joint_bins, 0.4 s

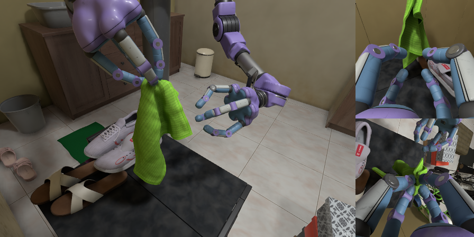R joints 37 1 82 97 -149 65, 661 -121 395, 3 54 -84, 98 17 14, 9, tips 0 -9 179, 16 6 180, 1 20 175, -8 2 178. L joints 24 4 52 121 -98 62, 645 40 256, 18 -98 -8, -68 -18 71, 50, tips 0 35 179, 35 0 179, 0 -35 179, -34 0 179. Camera 1047 -163 572, -77 23 -60, 25 97 5

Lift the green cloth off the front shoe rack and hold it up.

128 128 128 128 128 128 0 128 128 128 128 128 128 128 128 128 128 128 128 142 125 109 124 130 122 65 128 128 128 128 128 128 128 128 128 128 128 128
